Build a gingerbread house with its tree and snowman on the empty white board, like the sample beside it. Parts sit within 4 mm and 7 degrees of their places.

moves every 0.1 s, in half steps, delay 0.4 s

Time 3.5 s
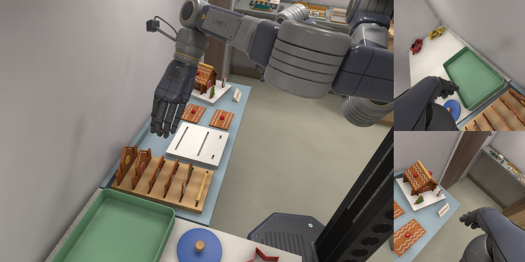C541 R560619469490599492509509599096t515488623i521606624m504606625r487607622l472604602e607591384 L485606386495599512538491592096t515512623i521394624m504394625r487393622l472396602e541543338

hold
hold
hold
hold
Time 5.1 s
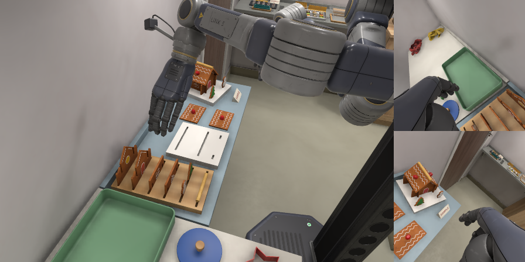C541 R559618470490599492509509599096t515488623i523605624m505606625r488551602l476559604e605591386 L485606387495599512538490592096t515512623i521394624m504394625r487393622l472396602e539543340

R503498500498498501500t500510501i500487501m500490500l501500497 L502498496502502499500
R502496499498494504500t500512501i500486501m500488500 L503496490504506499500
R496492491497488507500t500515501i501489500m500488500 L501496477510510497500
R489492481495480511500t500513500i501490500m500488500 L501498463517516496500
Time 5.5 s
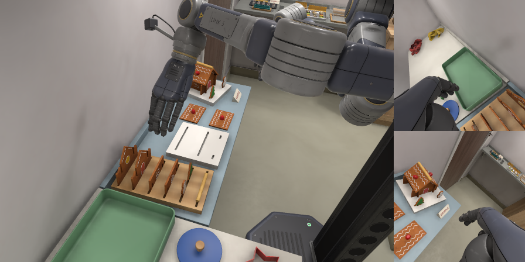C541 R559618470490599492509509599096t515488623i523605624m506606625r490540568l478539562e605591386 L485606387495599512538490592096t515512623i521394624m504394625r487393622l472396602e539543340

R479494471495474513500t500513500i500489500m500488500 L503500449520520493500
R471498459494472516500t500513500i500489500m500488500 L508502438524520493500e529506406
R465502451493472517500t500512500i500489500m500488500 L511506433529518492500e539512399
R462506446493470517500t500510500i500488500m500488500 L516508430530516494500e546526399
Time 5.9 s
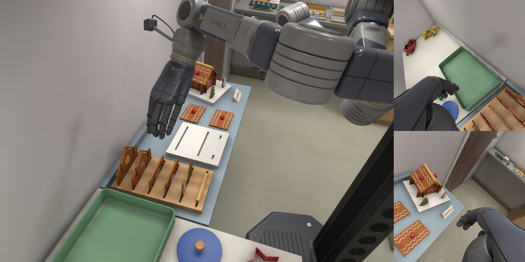C541 R558617468487599490501511599073t515503624i524590626m506592625r490540566l479539560e605591385 L485606383498598518543485589096t515512623i521394624m504394625r487393622l472396602e539543334

R458508444493470517500t500509500i500487500m500488500 L522510431531514495500e554532403
R457510442493470517500t500509500i500494500m500489500 L527508431533512494500
R454512442492470516500t500508500i500494500m500495500 L531504434535508497500
R453512440493470515500t500504500m500496500 L532502435534504500500
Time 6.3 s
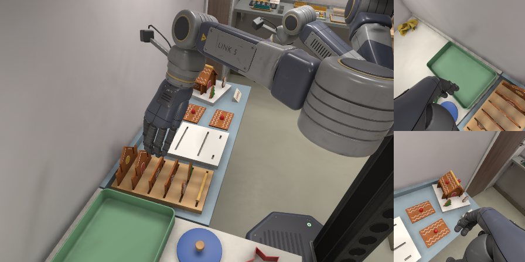C541 R551617458478596481479514597043t515518624i524575626m506577625r490540566l479539560e612591384 L486607370507593537554466577096t515512623i521394624m504394625r487393622l472396602e546544314

R452514439493470517500t500500499e510510507 L533498440534502503500e578544434
R452516439493470517500t500506498i499496498m500495498r500501498l500501499e514518510 L533494442533500506500
R452516439493472517500t500501500i500500499m500499500r500501500l500501500 L535490446533498508500
R453516440493472517500i500501500 L534488448531496510500
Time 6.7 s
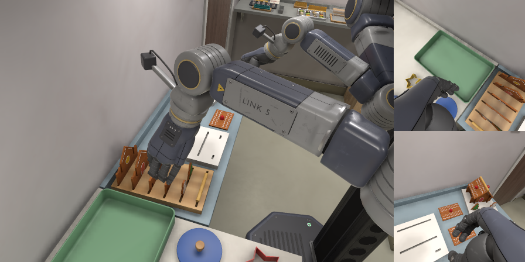C541 R540620445473591470455515588022t515528625i524565626m506565625r490540566l479539560e619593385 L492608355513580558559446561096t515512623i521394624m504394625r487393622l472396602e560553293

R453518440493470517500r500500501 L533484450533494511500
R453518440493470517500l500499500 L533482450532494514500
R455520444492470516500 L531480454528494515500
R457520447492470516500 L528482460525494514500
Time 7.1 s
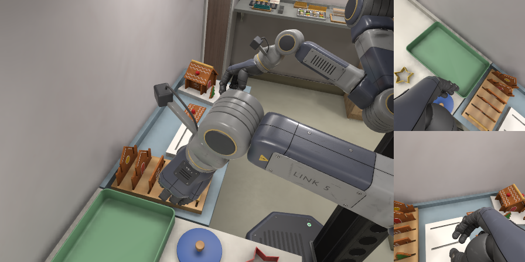C541 R528623430469586459434512574016t515531624i523562625m506562625r490541566l479540559e622597387 L499606343509563577561436546096t515512623i521394624m504394625r487393622l472396602e578563279

R458520451493470517500 L522486472518494512500
R461520456493472517500 L514490482512496506500e530516501
R468520466492474516500 L508494494
R477518475493476515500 L504498499
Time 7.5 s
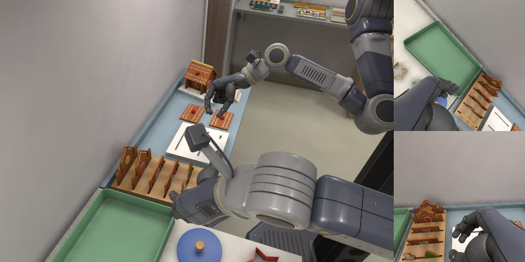C541 R517628416471580447418507556018t515530624i524563625m506563625r490540566l479539560e621604392 L505601332499544590567433534096t515512623i521394624m504394625r487393622l472396602e597576275

R487514485496482512500 L502498503500500500500
R495508496496488508500
R501502502498494504500
R504500502 L503498500
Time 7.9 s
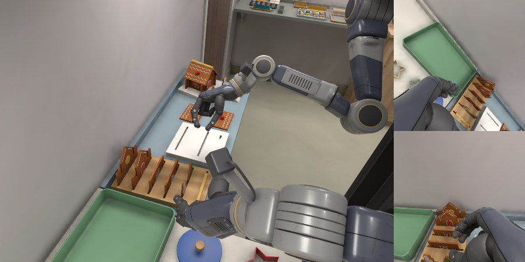C541 R509632406474573437407499537018t515530624i524563625m506563625r490540566l479539560e618612399 L507600329495537593569434530096t515512623i521394624m504394625r487393622l472396602e605581275

hold
hold
hold
hold
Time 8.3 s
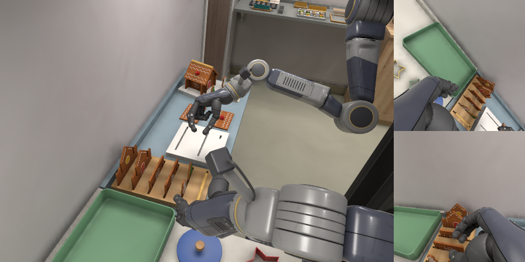C541 R508634404476571434405495530018t515530624i524563625m506563625r490540566l479539560e617616404 L507600329495537593569434530096t515512623i521394624m504394625r487393622l472396602e605581275

L503498505
R502498503 L505496507
hold
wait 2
R504504502 L503504500
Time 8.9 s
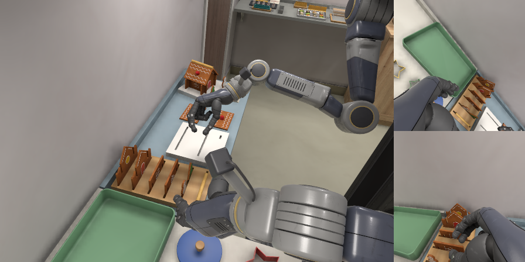C541 R508634404475571434405495530018t515530624i524563625m506563625r490540566l479539560e617616404 L507600329495537593569434530096t515512623i521394624m504394625r487393622l472396602e605581275

R504516502e499514498 L504516502e500518500
R501532502e496532498 L502532503e498536501
R501544502e497542500 L501544502e498546501
R501552502e502544503 L501550502e500548503
R504548502e501542502 L502546503e501544502
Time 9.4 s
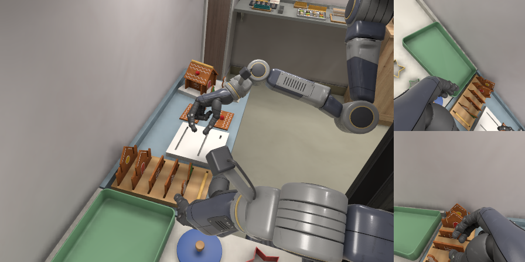C541 R508634405475571434405495530018t515530624i524563625m506563625r490540566l479539560e617616404 L508600329495537593569434530096t515512623i521394624m504394625r487393622l472396602e605581275

R504540502e498540501 L504540502e500542500
R502534503e497540500 L504536502e500540500
R501536502e496538498 L503534500e497538500
R501540502e497540500 L501538502e497540500
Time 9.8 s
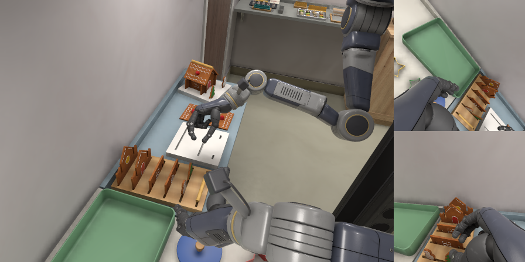C541 R508644404475571434405495530018t515530624i524563625m506563625r490540566l479539560e617625405 L508610329495537593569434530096t515512623i521394624m504394625r487393622l472396602e605590275

R501540502e497540500 L501538502e498540501
R502530503e495536496 L502530503e499536498
R504514502e494524495 L504514502e498522497
hold
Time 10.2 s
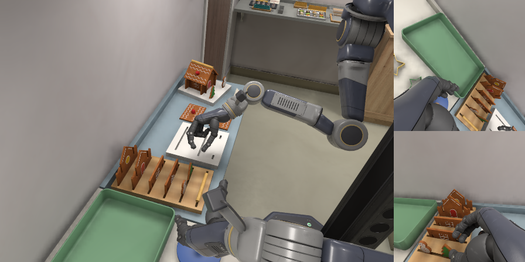C541 R508653405475571434405495530018t515530624i524563625m506563625r490540566l479539560e617634405 L508619329495537593569434530096t515512623i521394624m504394625r487393622l472396602e605599275

hold
hold
L501500502
hold
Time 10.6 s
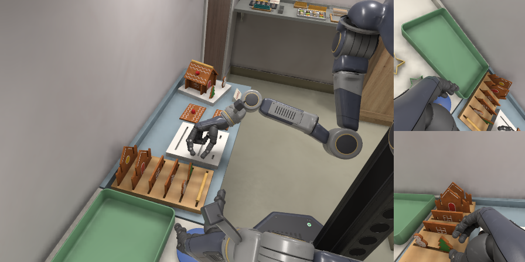C541 R508659405475571434405495530018t515530624i524563625m506563625r490540566l479539560e617641404 L508625329495537593568434530096t515512623i521394624m504394625r487393622l472396602e605606275

R497504500499498498500
R493512497498496497500
R488520494498494497500
R483526493499494496500
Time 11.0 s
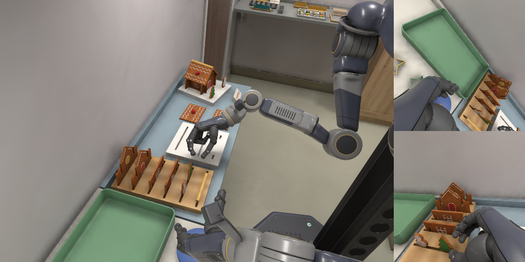C541 R508659405475571434405495530018t515530624i524563625m506563625r490540566l479539560e617641404 L508625329495537593569434530096t515512623i521394624m504394625r487393622l472396602e605606275

R485526489499496496500
R491522484
R496520483
R497520482
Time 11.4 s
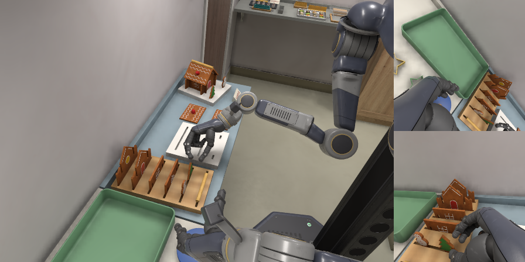C541 R506663403479571432404498527018t515530624i524563625m506563625r490540566l479539560e614642404 L508625329495537593569434530096t515512623i521394624m504394625r487393622l472396602e605606275

R498518484
R498514487
R499510491
hold
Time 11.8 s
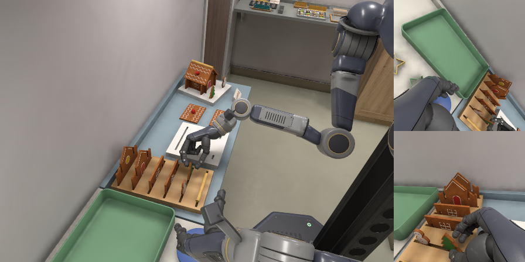C541 R504668400481571432403499526018t515530624i524563625m506563625r490540566l479539560e612642405 L508625329495537593569434530096t515512623i521394624m504394625r487393622l472396602e605606275

hold
Rt500501500m500499500
Rt500505500i500495500m500495500
hold
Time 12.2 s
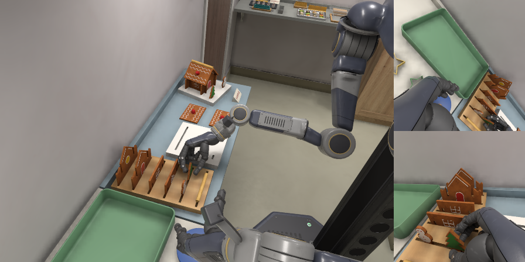C541 R503671397481571432403499526018t515530624i524563625m506563625r490540566l479539560e612642405 L508625329495537593569434530096t515512623i521394624m504394625r487393622l472396602e605606275

Rt500505500i500495500m500494500
Rt500504500i500495500m500494500
Rt500504500i500495500m500494500
Rt500504500i500495500m500499499
Rt500501500m500498499
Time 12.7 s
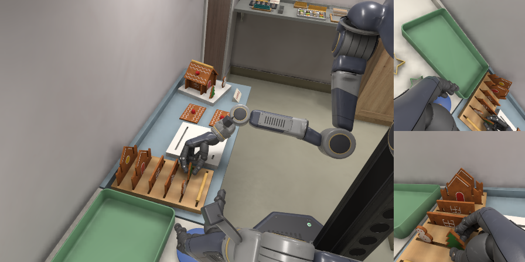C541 R503671397481571432403499526010t515534624i524559625m506558626r490540566l479539560e613642405 L508625329495537593569434530096t515512623i521394624m504394625r487393622l472396602e605606275

Rt500505498i499498499m500496498r500500499l500500499
Rt501510496i499496498m500493497r500500497l501500498
Rt501512496i499495498m500493497l501500497
R503494500i499495498r500500497
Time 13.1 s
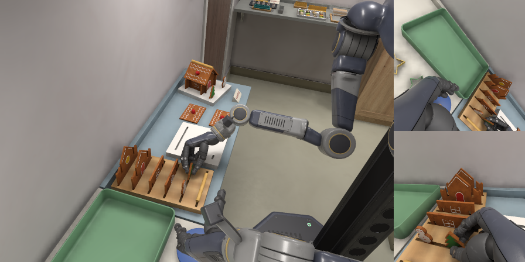C541 R503671397481571432403499526004t515536625i524554626m506555626r490540566l479539560e612642405 L508625329495537593569434530096t515512623i521394624m504394625r487393622l472396602e605606275

R503488500r500500497l501500497
R503478500m499493497
R502468503r500500497l500500498
R502468503r499500497l500500498
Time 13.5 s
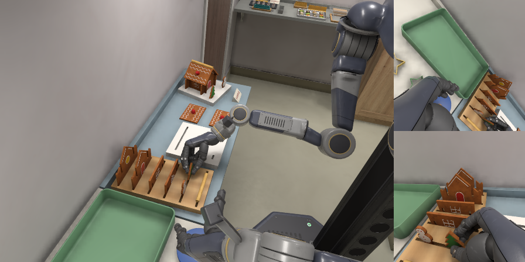C541 R503671397481571432403499526002t515537624i524554626m507554626r490540564l479539557e612642405 L508625329495537593568434530096t515512623i521394624m504394625r487393622l472396602e605606275

R501478502499500498500e491488487
R501486502m499494497r500501497l500501498e492490489
Re497496495
hold
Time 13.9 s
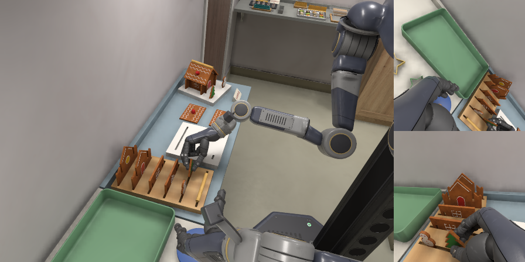C541 R503666397481571432403499526002t515537624i524554625m507554626r491540560l479539554e612641404 L508625329495537593569434530096t515512623i521394624m504394625r487393622l472396602e605606275

hold
R509492509500500503500r499501499l500501499
R518484519496500505500
R535484539495502506500
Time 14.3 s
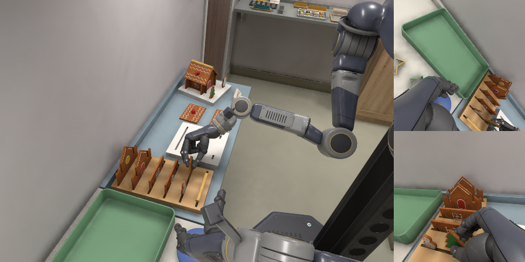C541 R503663397482571432403500526002t515537624i524554625m506554626r490541557l479540552e611639402 L508625329495537593568434530096t515512623i521394624m504394625r487393622l472396602e605606275

R551488557496502508500r500502499l500501500
R563496571494502509500e554530538
R569504576493502510500e556522534
R559514569494502509500e541504505
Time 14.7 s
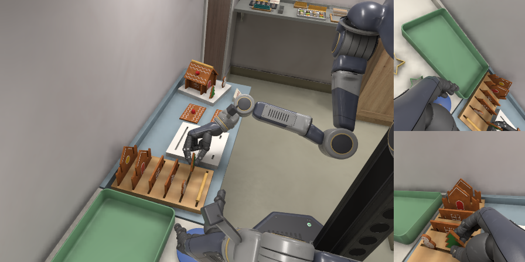C541 R505661400480569431404498526002t515537624i524554625m506554626r490542556l478541551e612640403 L508625329495537593569434530096t515512623i521394624m504394625r487393622l472396602e605606275

R544522552496502508500e517484478
R526528526e501482474
R510526507498500501500e494488482 L501500502
R502516503
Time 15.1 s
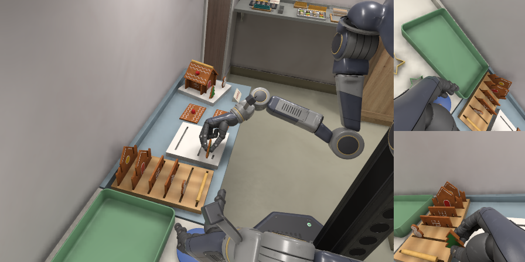C541 R519661415473565429405492529002t515537624i524554625m506554626r490543556l478542551e624646410 L508625329495537593569434530096t515512623i521394624m504394625r487393622l472396602e605606275

hold
hold
hold
R502502499e497494492
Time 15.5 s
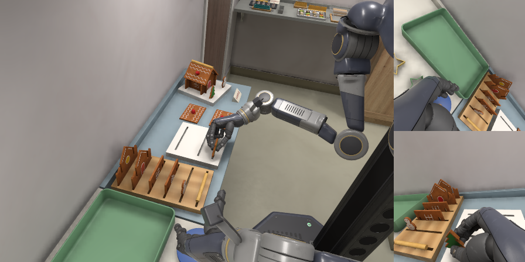C541 R523667420471562428405490530002t515537624i524554625m506554626r490543556l478542551e626643406 L508625329495537593568434530096t515512623i521394624m504394625r487393622l472396602e605606275

R502504499501498502500e491490487
R503506500502498499500e488490486
R502506503499500496500e486492488
R500506500501500492500
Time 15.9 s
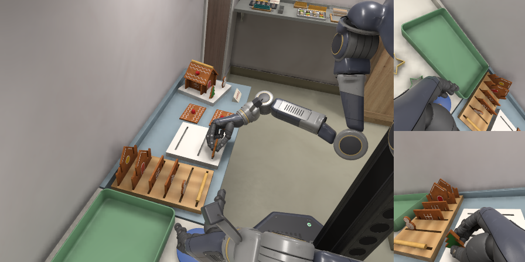C541 R523667420471562428405490530002t515537624i524554625m506554626r490543556l478542551e625643406 L508625329495537593569434530096t515512623i521394624m504394625r487393622l472396602e605606275

R497506500506500488500
R497506500509500489500
R497508500507500490500
R499508498505500494500
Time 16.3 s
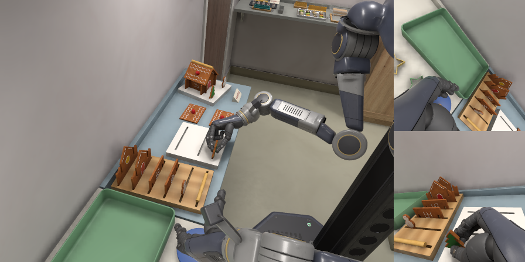C541 R523668420473563428405492529002t515537624i524554625m506554626r490543556l478542551e623641403 L508625329495537593568434530096t515512623i521394624m504394625r487393622l472396602e605606275

R500506500506502498500
hold
R503500500500500500500
hold
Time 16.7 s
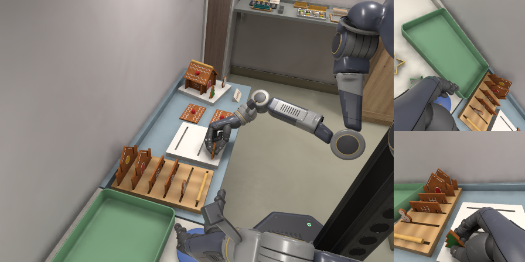C541 R522670419478569431404498529002t515537624i524554625m506554626r490543556l478542551e621641403 L508625329495537593569434530096t515512623i521394624m504394625r487393622l472396602e605606275

hold
Rt501508497i499496498m500496498
Rt500503499i500499499m500499499
Rt500499500i500501500m500501500
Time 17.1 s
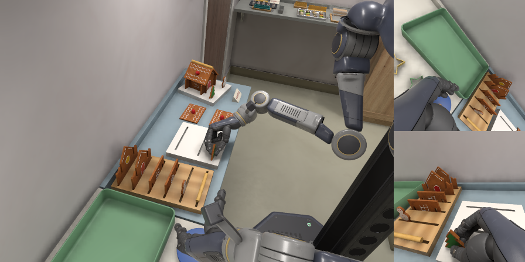C541 R522671419478571433404498529002t515537624i524554625m506554626r490543556l478542551e621640402 L508625329495537593569434530096t515512623i521394624m504394625r487393622l472396602e605606275

Rt500498500i500502500m500502500
Rt500497500i500503500m500503500
Rt500496500i500504500m500504500
Ri500505500m500506500r500498503l501498502
Rr500499503l501497503
Rr500498506l500498505
Rr500499503
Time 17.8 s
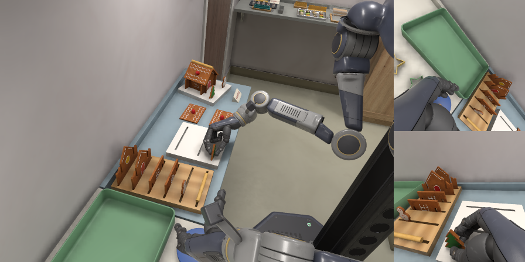C541 R522671419478571433404498529008t515534624i524557625m506557626r490543556l478542551e621640402 L508625329495537593569434530096t515512623i521394624m504394625r487393622l472396602e605606275

Rl501500503
Rr500500502l501500502
hold
Rr500500502l500500502
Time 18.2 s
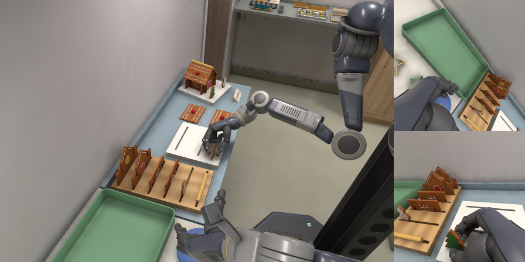C541 R522671419478571433404498529015t515532624i524561625m506562626r490541561l478539555e621640402 L508625329495537593569434530096t515512623i521394624m504394625r487393622l472396602e605606275

Rr500500502
Rt500499500i500501500r500500502
R501492502t500498500i500502500m500502499l500500501
R501480502i500502500r500499501
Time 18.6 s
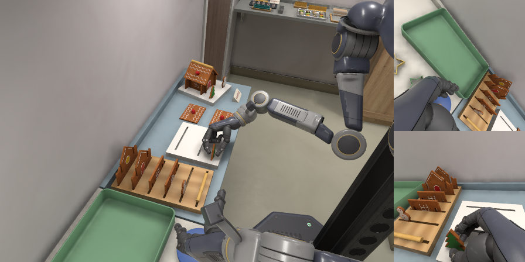C541 R522671419478571433404498529015t515532624i524561625m506562626r490541563l479539558e621640402 L508625329495537593569434530096t515512623i521394624m504394625r487393622l472396602e605606275

R502464503m500501500r500499501
R502450503
R500442500
R497440500
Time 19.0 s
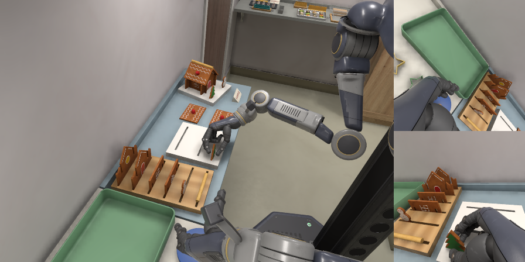C541 R522670419478571433404498529017t515531624i524563625m506563625r490541565l478539559e621640402 L508625329495537593569434530096t515512623i521394624m504394625r487393622l472396602e605606275

R475450496498498501500
R439464487496498501500
R416476481494498499500e419478494
R404482480496498501500e417468493
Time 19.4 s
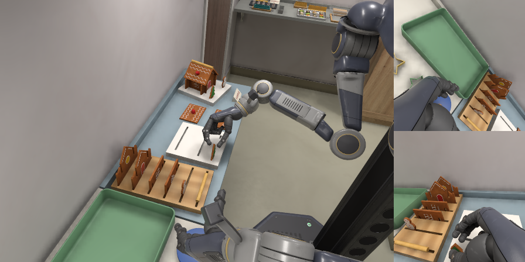C541 R522659419478571433404498529019t515530624i524563625m507564625r490540566l478539560e619639401 L508625329495537593569434530096t515512623i521394624m504394625r487393622l472396602e605606275

R401488478494500502500e420466498
R401492478e424466503
R401496478497500502500e427464508
R401500478495500503500e427462515
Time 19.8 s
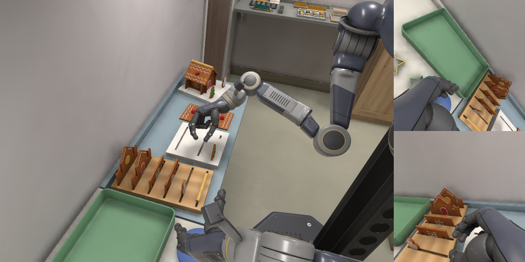C541 R507652416480569431404499528019t515530624i524563625m507564625r490540566l478539560e606636400 L508625329495537593568434530096t515512623i521394624m504394625r487393622l472396602e605606275

R406504478494500502500
R414510480496500501500
R437512484497500502500
R464516491497500502500
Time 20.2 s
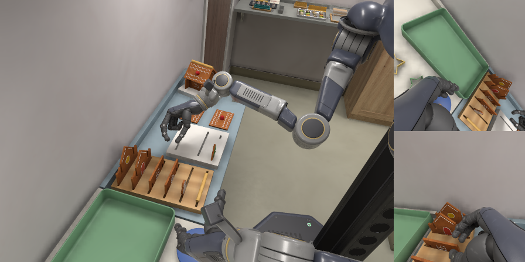C541 R484650410480567428404500527019t515530624i524564625m507564625r490540566l478539560e588629401 L508625329495537593569434530096t515512623i521394624m504394625r487393622l472396602e605606275

R487512495
R498504497
R502500499
hold
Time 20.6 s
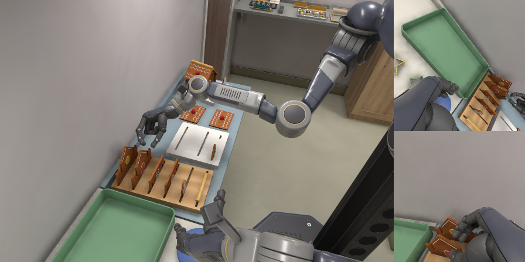C541 R468652407480565426403500526019t515530624i524564625m507564625r490540566l478539560e575623407 L507625329495537593568434530096t515512623i521394624m504394625r487393622l472396602e605606275

hold
R502502499
R500506493
R498510487
R498512484
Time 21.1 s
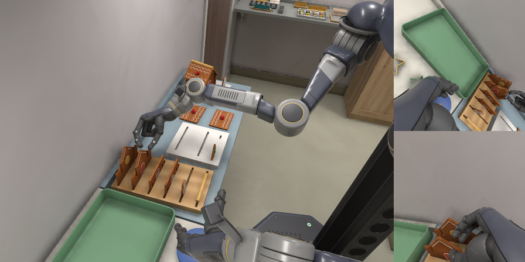C541 R466654406480564426403500526019t515530624i524564625m507564625r490540566l478539560e574622408 L508625329495537593569434530096t515512623i521394624m504394625r487393622l472396602e605606275

R498512484
R500510486
R501506492
R500502497
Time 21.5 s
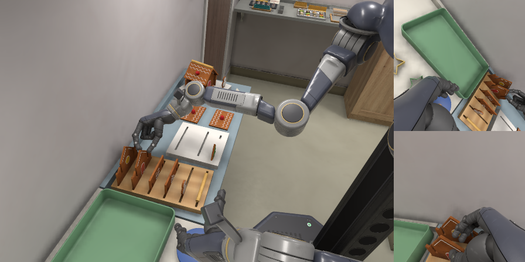C541 R466656404480564426403500526019t515530624i524564625m507564625r490540566l478539560e574623408 L508625329495537593569434530096t515512623i521394624m504394625r487393622l472396602e605606275

hold
R502498503
Rt500501500m500499500
Rt500505500i500496500m500495500
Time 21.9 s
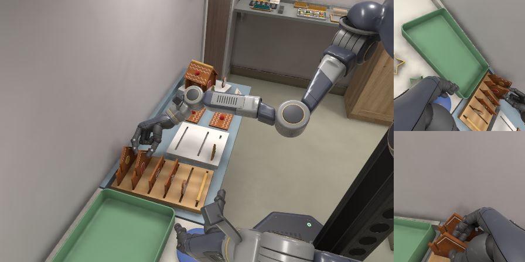C541 R465658401480564426403500526019t515530624i524564625m507564625r490540566l478539560e574623408 L508625329495537593569434530096t515512623i521394624m504394625r487393622l472396602e605606275

Rm500495500
Rt500505500i500496500m500495500
Rt500504500i500495500m500495500
Rt500504500m500495500
